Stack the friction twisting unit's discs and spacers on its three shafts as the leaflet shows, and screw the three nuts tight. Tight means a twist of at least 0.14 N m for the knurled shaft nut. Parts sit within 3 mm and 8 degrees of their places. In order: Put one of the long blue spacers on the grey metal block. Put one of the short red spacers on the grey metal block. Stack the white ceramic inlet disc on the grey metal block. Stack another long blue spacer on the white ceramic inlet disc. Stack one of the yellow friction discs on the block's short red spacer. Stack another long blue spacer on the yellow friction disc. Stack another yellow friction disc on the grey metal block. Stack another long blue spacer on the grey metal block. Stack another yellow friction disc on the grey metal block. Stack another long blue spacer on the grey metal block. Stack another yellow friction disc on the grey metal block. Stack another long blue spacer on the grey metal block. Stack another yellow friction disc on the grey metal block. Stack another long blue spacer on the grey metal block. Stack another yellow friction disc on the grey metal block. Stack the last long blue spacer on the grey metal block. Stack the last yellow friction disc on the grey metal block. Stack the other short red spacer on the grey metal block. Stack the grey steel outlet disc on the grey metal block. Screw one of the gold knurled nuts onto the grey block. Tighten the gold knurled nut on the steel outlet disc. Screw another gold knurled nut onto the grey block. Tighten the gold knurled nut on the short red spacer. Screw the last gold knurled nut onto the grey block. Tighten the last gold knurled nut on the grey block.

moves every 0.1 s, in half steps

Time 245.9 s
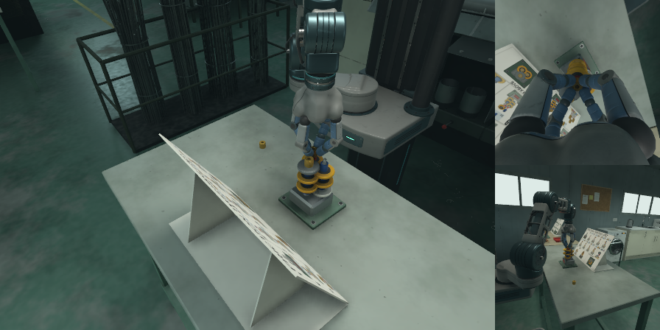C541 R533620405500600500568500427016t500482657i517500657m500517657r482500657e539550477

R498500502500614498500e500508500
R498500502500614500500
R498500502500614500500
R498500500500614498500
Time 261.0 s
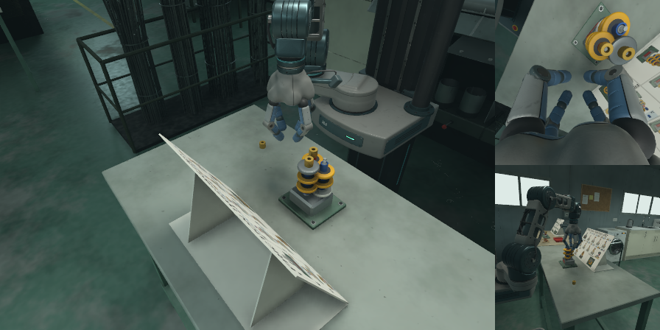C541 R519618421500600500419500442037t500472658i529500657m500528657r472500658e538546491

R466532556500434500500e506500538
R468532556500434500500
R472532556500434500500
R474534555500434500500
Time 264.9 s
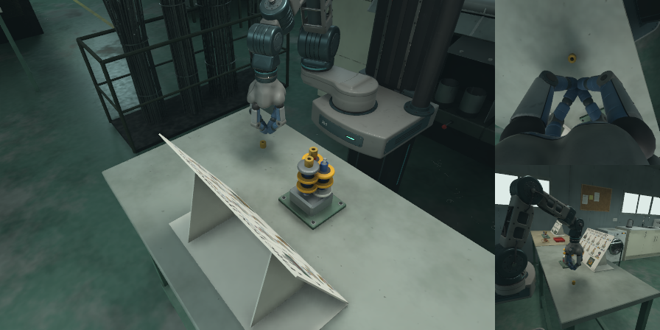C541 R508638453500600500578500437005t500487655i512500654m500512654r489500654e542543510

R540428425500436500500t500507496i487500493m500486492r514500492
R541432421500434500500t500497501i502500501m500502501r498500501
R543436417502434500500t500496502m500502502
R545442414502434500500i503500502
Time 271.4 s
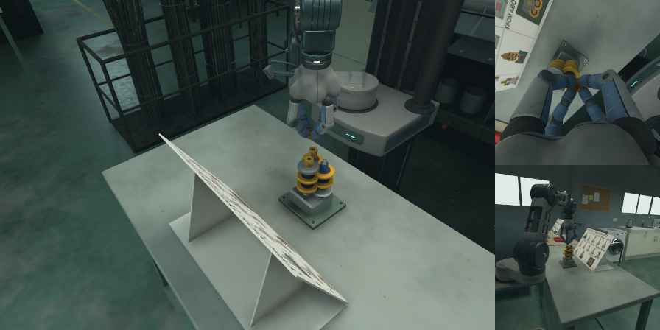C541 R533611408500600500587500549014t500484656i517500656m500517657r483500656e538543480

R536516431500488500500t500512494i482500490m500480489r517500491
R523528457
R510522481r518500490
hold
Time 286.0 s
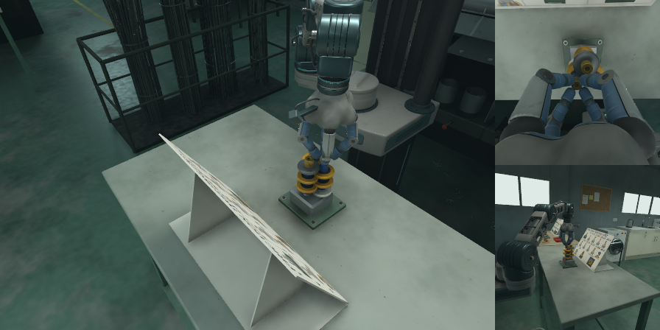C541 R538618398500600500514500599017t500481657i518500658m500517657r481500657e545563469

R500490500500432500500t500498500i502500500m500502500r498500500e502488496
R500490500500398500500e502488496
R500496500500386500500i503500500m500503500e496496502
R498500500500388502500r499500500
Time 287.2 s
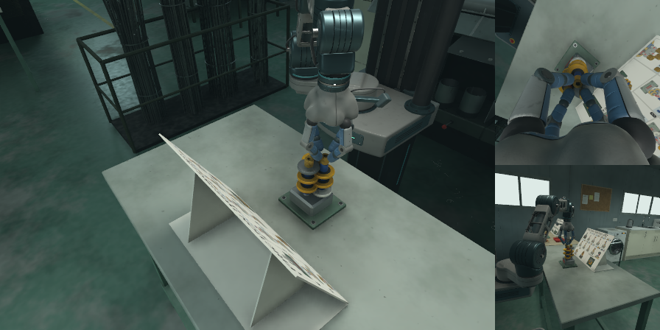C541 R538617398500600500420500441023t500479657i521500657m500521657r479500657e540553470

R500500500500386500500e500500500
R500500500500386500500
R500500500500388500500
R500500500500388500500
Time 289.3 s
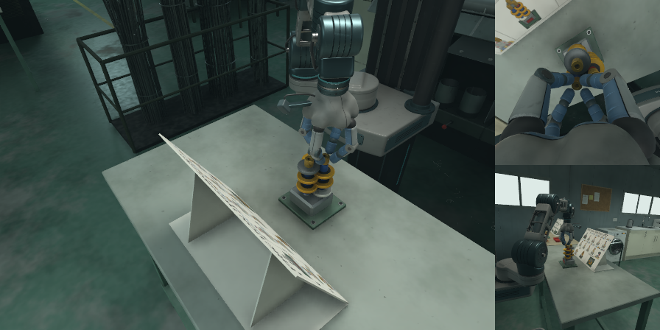C541 R538619398500600500560500580023t500479657i519500656m500521657r479500657e540551470

Rm500495500
Rt500504500i497500501r505500500
Rt500499500i495500500m500495500r499500500
Rt500501500i497500499m500498499r502500499
Rt500504498i494500497m500494497r508500497
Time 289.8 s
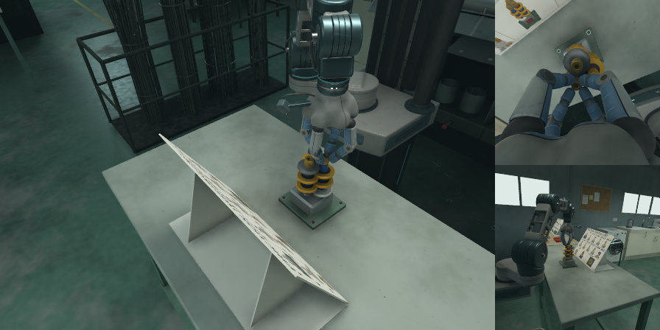C541 R538619398500600500561500580017t500481658i517500658m500517658r481500658e540551470

R500502500500506500500i496500497m500495497r507500497
R500502500500542500500m500496498
R500500500500584500500t500503499r505500498e502506502
R500500500500608500500
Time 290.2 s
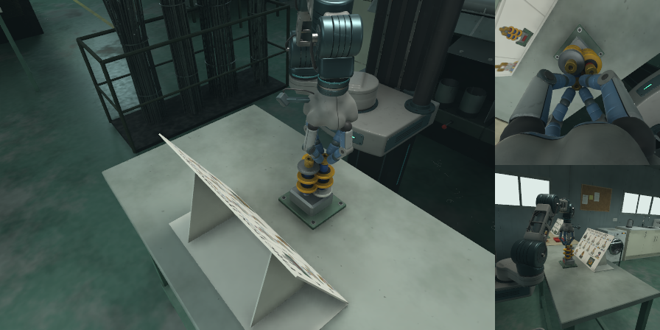C541 R538619398500600500581500558016t500482657i517500657m500517657r482500658e540551470

R500500500500614500500i495500498m500495498r506500498
R498500500500614500500t500504498m500494497r507500497
R498500500500614500500e502504500
R498500500500614500500i494500497
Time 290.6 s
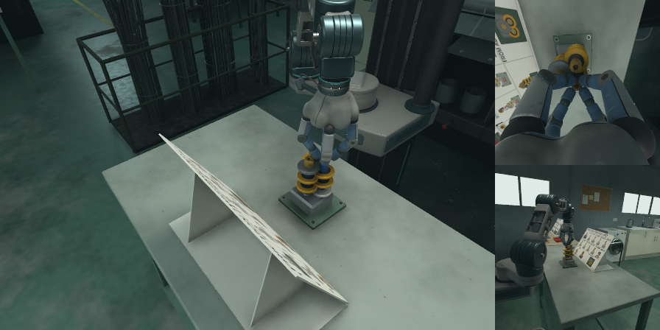C541 R538619398500600500595500470016t500482657i517500657m500517657r482500658e540552470

R498500500500614498500
R498500500500614498500
R498500502500616498500e500508500
R498500502502616500500
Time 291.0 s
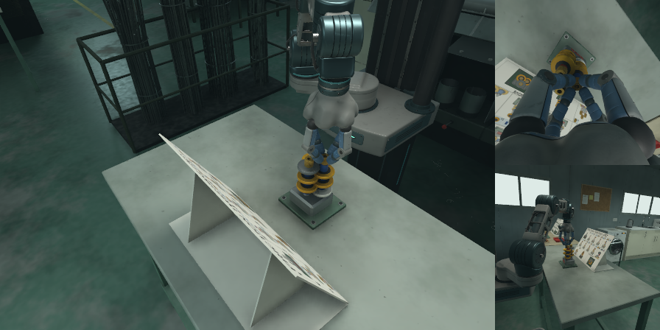C541 R538619397500600499542499409016t500482657i517500657m500517657r482500658e541552470

R498500502502614500500
R498502502500614498500
R498500502500614498500
R498500502500614500500e502506500
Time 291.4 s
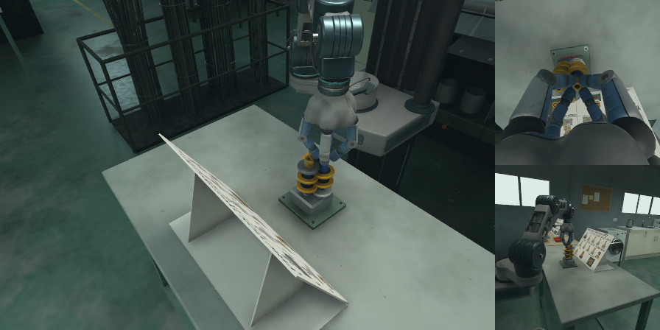C541 R538619397500600500462500408016t500483657i517500657m500517657r482500657e541553470

R498500502502614500500
R498500504500614498500
R498502502500614498500
R498500504500614500500e504504502
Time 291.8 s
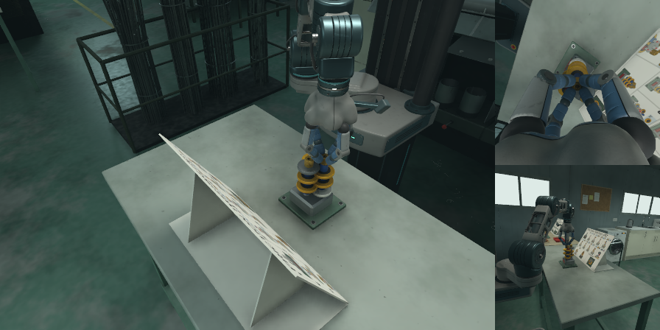C541 R538619397500600500406500466016t500482657i517500657m500517657r482500657e541553470

R498500504502614500500
R498500504500614500500
R498502502500614500500
R500500502500614498500
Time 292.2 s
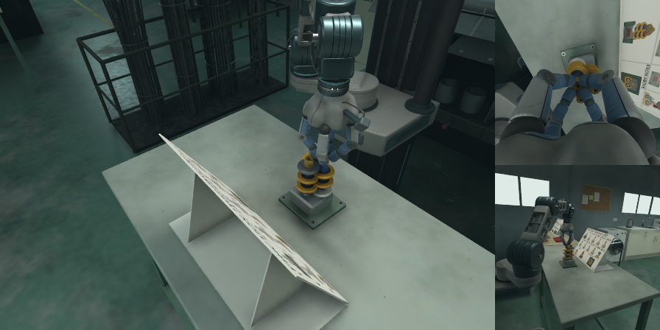C541 R538619397500600500407500536016t500482657i517500657m500517657r482500657e541554470

R500500502500614498500
R500502502500614500500e504506502
R500502502500610500500
R500500502500582500500
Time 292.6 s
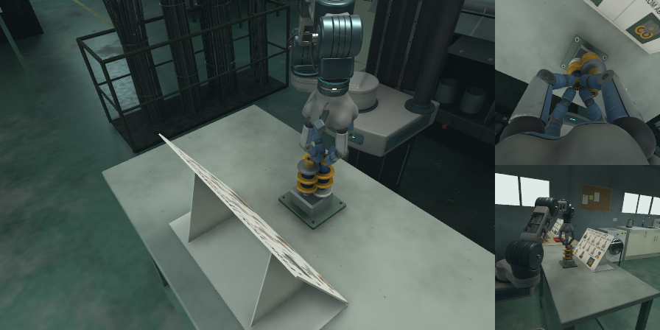C541 R538619398500600499470500595016t500482657i517500657m500517657r482500657e541555470

R500500502500550500500
R498500500500532500500e504512498
R498500500500528500500
R500500502500526500500e520560496
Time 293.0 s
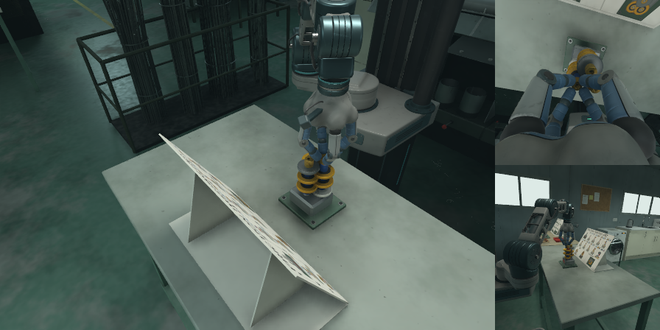C541 R538619397500600500495500600016t500482657i517500657m500517657r482500658e542557470

R500502502500526500500
R500502502500528500500t500502499i495500498
R500502500502526500500t500503499
R500500502500520500500
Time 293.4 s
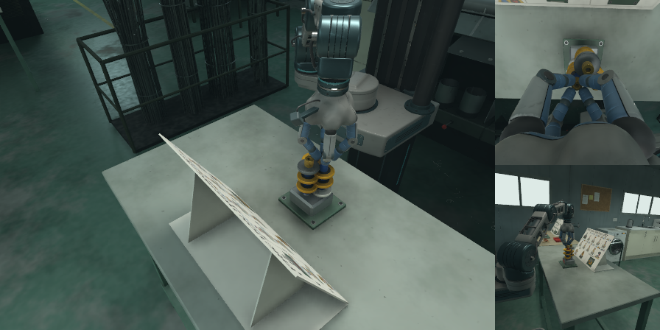C541 R538619398500600500512500599016t500482657i517500657m500517657r482500658e545563469

hold
R500502502500502500500i496500498m500496498r505500497
Rt500503499
Ri495500498
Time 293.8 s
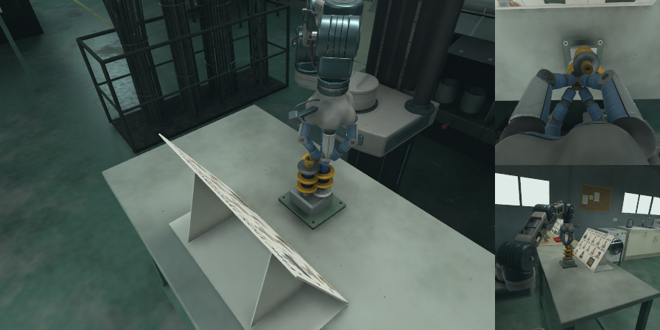C541 R538619398500600499516501599016t500481657i517500657m500517657r482500657e545564469

R498500500t500502499i496500498r504500498
R500498500t500501500i499500500m500499500r501500500
R500494500500490500500t500499500i501500500m500501500r499500500
R500490500500450500500t500497500i503500500m500503500r498500500e500490498
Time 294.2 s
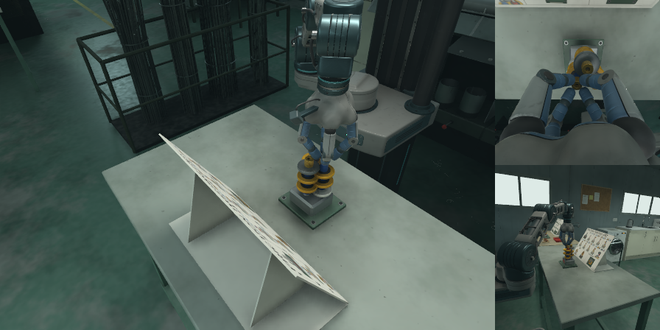C541 R538619398500600500510500600018t500481657i518500657m500518657r481500657e545563469

R500486500500408500500r498500500e502488496
R500492500500388500500t500499500i503500500m500503500
R500498500500386502500
R498500500500390500500e475474509
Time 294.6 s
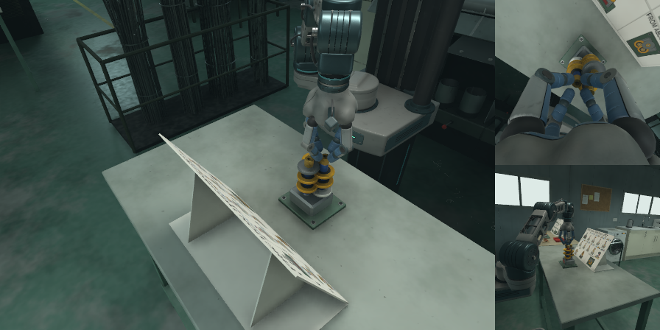C541 R538617398500600500436500577022t500479657i521500657m500521657r479500657e544561469

R500498500500390500500m500501500e478464504
R500498500500390500500e486464504
R502500500500388500500t500499500
R500500500500388500500
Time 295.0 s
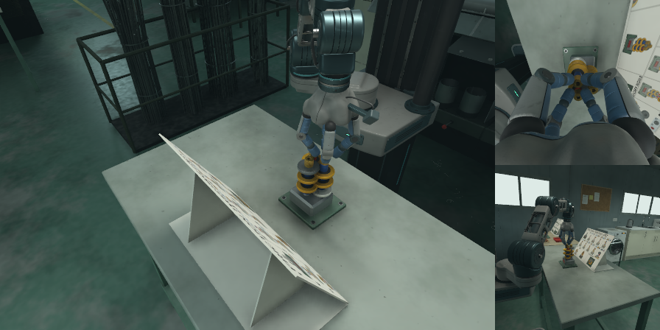C541 R538617398500600500400500507023t500479657i521500657m500521657r479500657e541554470

R498500500500388500500
R500498500500386500500
R500500500500386500500
R500500500500386500500
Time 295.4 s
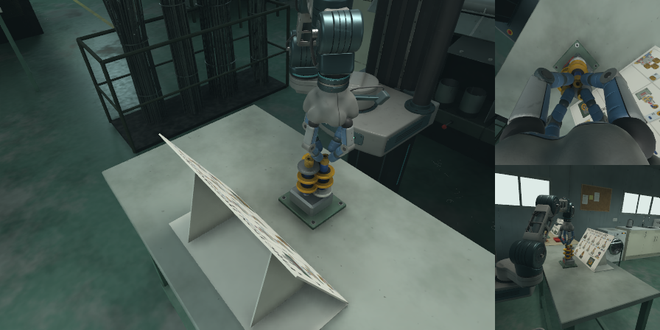C541 R538617398500600500420500439024t500478657i521500657m500521657r479500657e540552470

R500500500500386500500e500504500
R500500500500386500500
R500500500500386502500
R500500500500388502500
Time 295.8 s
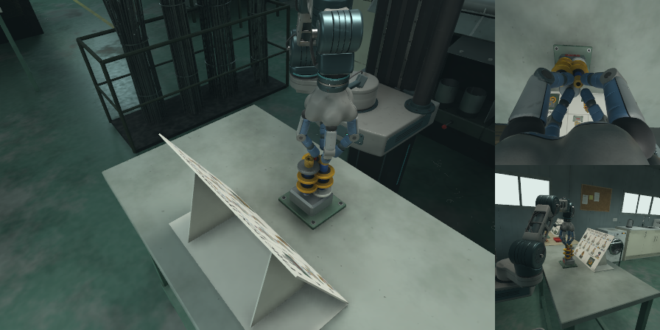C541 R538617398500600500501500400024t500478657i521500657m500521657r479500657e540553470

R502500500500388500500
R500500500500386500500
R498500500500386500500e500504500
R500500500500386500500
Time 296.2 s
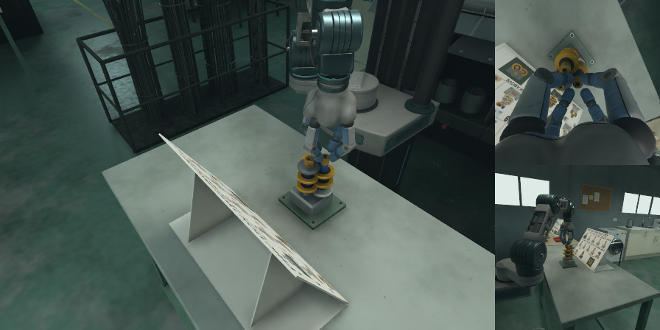C541 R538617398501600500574500433024t500478657i521500657m500521657r479500657e540552470

R500500502500386500500
R500500500498386502500
R500500500498386502500
R502508500500386500500
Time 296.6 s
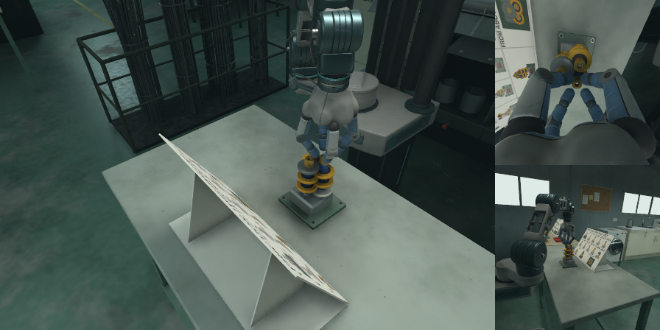C541 R538617398500600500600500509024t500478657i521500657m500521657r479500657e540551470

R500516498500394500500e500504498
R500514500500432500500e502508500
Ri502500501
hold
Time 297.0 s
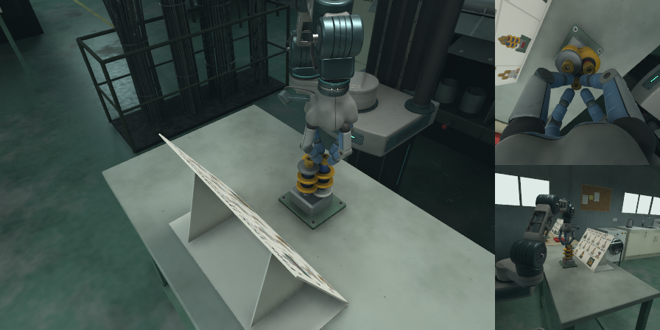C541 R538619398501600500588499548024t500478657i518500656m500521657r479500657e540552470

Ri504500502
Ri505500502
Rt500501500i504500502m500499500r501500500
Rt500504500i498500501m500496500r505500500
hold
Rt500502500i497500501m500496500r505500500
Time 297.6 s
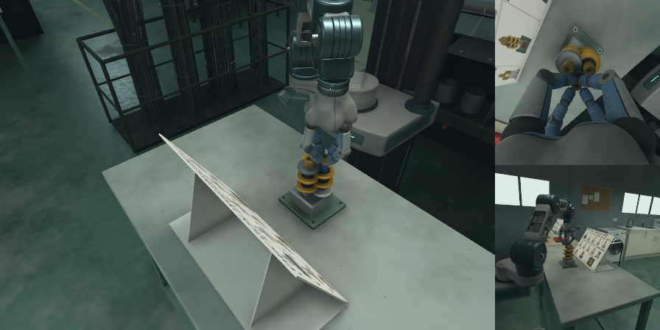C541 R538619398500600500588500548018t500481658i517500657m500518657r481500658e540552470

Rt500499500i502500500m500495500r500500499
R498502500
R498502500500500500500t500506497i492500496m500493496r511500495
Rt500515493i480500490m500481488r523500488
Rt500521489i470500482m500471480r533500480
R498500500500530500500t500520488i470500480m500470479r533500478
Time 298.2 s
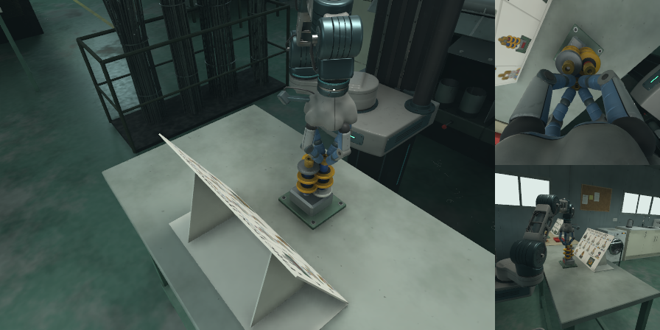C541 R538620398501600500588500548014t500483656i515500656m500516657r483500657e540552470

R498500500500574500500
R498500500500604500500t500519489
R498500500500614500500e502504500
R498500500500616500500r533500478
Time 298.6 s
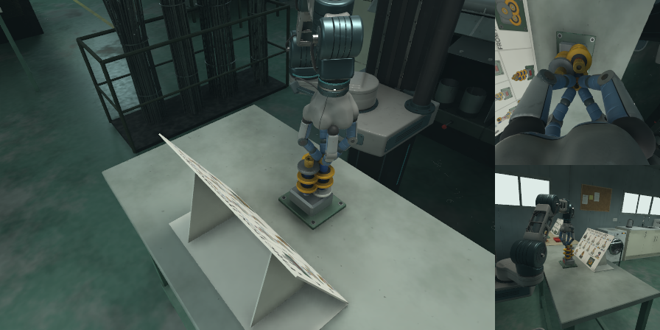C541 R538620398500600500599500486013t500483656i515500656m500515657r483500657e540552470

R498500500500616500500
R496500500500616500500
R496498502500616498500e500510500
R496498502500618498500
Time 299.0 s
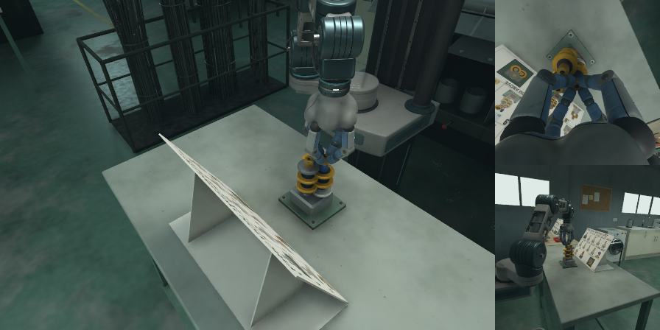C541 R538620397500600500557500418013t500483656i515500656m500515657r483500657e541553470

R496500502500618498500
R496500502502616500500
R496498504502616500500
R498498504500616498500
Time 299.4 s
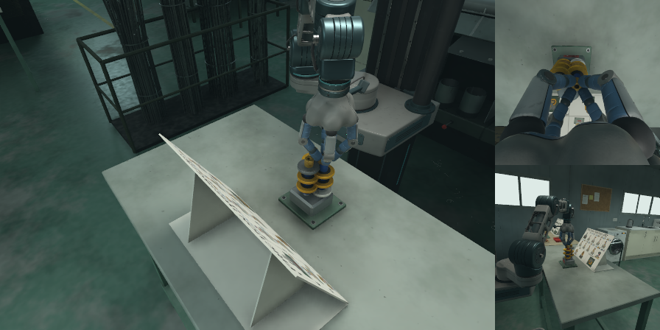C541 R538620397500600500477500403013t500483656i515500656m500515657r483500657e541553470

R498498504500616498500i470501480m500471481r533501479e498508504
R498498504500616500500i470501480r533501479
R498498504502616500500i470501480r533501479
R498498504500616500500i470501480r533501478
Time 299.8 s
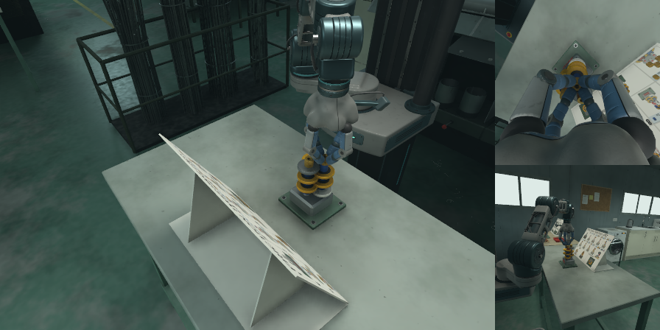C541 R538620397500600500413500451013t500483656i515500656m500515657r483500657e541554470

R498498504500616498500i469501480r533501478
R500498504500618498500i469501480r533501478e498504502
R500500504502618500500i469502479r533502478
R500504504502618500500t500517491i470502479r532502478
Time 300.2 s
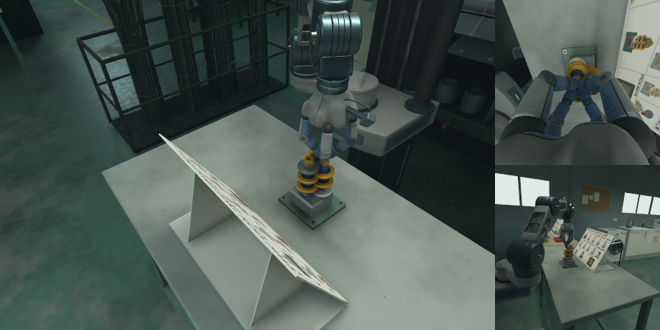C541 R538618398500600499405500531002t500489653i510500654m500510654r490500654e541554470

R500510502502618500500i477500484m500479485r524500484
R500510502500618498500i476500483m500478484r525500483e500510502
R500512502500618498500t500513492m500477484e502514500
R500512502502594500500
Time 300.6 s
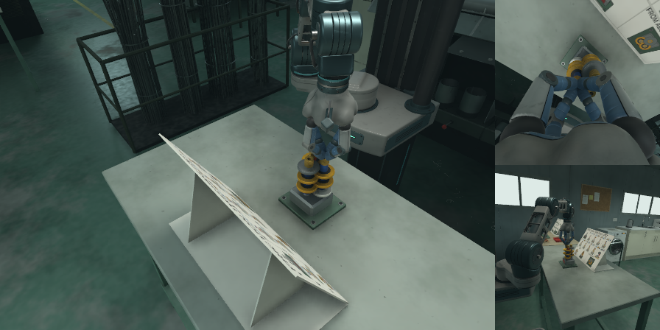C541 R538618398500600499458501591002t500488654i511500654m500510654r490500654e541555470

R500512500502560500500
R500512500502536500500
R498510500500528500500e508526497
R498510500502526500500
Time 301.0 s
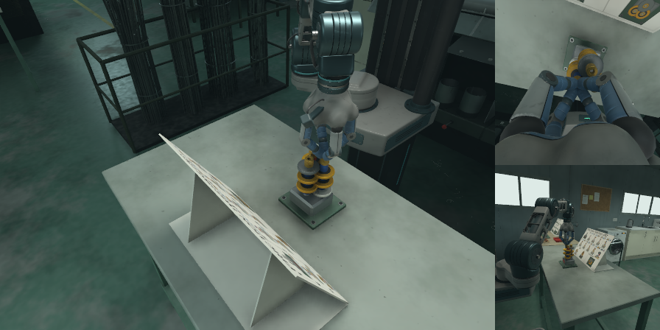C541 R538618398500600499487501599002t500489654i511500654m500510654r490500655e542557470

R498512500500526500500e526564495
R498512500502526500500
R500512500500528500500
R498512500502526500500
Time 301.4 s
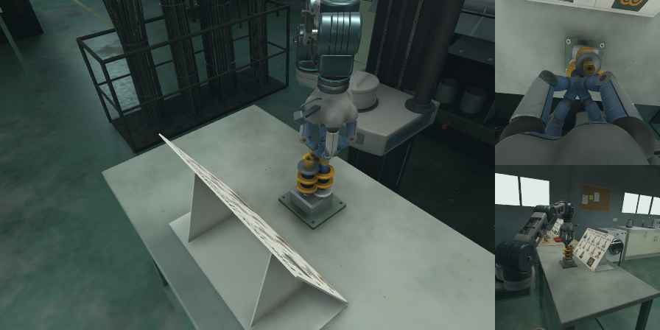C541 R538618398500600499504501600002t500489654i511500654m500510654r490500655e545564469

R498512502500524500500
R498512500502516500500
hold
hold
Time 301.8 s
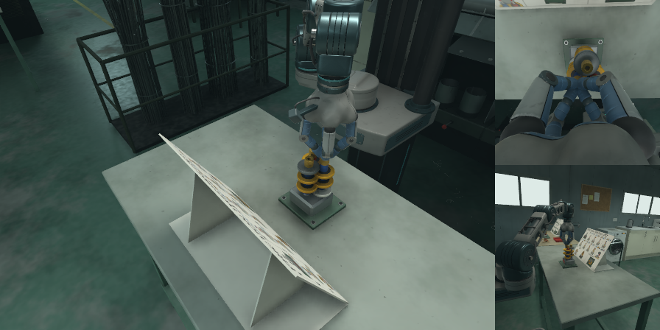C541 R538618398501600499517500599002t500488654i510500654m500510654r490500655e545564468

hold
R498510500t500510494i480500486m500481487r521500486
Rt500499499i496500495m500497496r505500495
R498508500t500487503i513500502m500513502r487500502
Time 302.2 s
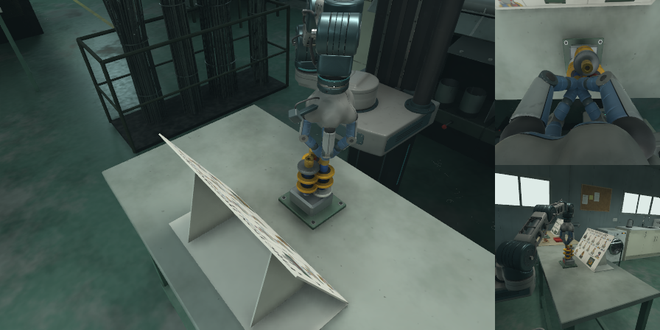C541 R538618398501600500517500599002t500488653i511500654m500510654r489500654e545564468

R498502500t500483504i518500504m500519504r482500503
R500484500i516500504m500516504r481500505
R502464502r485500504
R505442511r495500501e495434507
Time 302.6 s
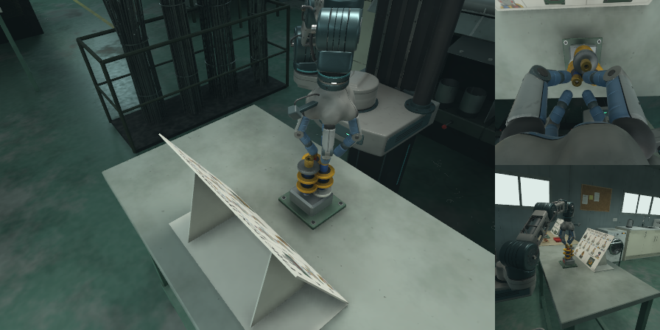C541 R538615398501600500518500598036t500472657i527500657m500527657r471500658e544560468

R511430523r499500500e496422515
R521432544r502500499e500426534
R527446563500500502500r501500500e504436552
R531462575r501500500e509454559
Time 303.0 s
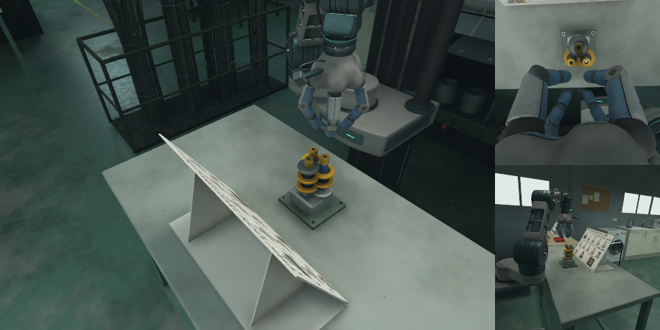C541 R542601406501600499518501598037t500471657i528500657m500528657r471500657e544546475

R533478575e511472559
R527492563e513486547
R522498550e512494533
R513502529
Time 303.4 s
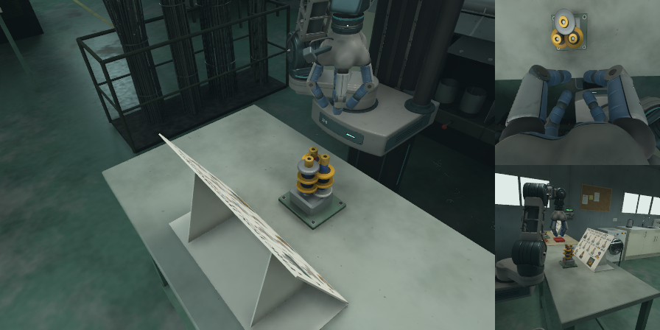C541 R547598418500600499518501598037t500471657i528500657m500528657r471500657e547542486

hold
hold
hold
R500500500
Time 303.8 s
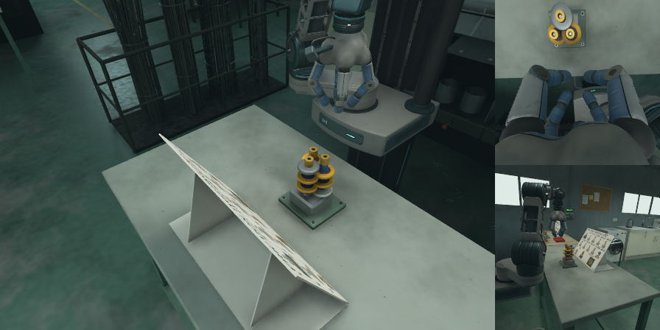C541 R548598420500600500518500598037t500471657i528500657m500528657r471500657e548542486

hold
hold
hold
hold
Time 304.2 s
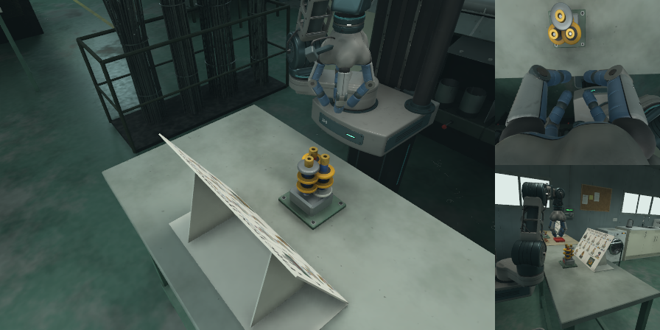C541 R548598420500600500518500598037t500471657i528500657m500528657r471500657e547542486

hold
hold
hold
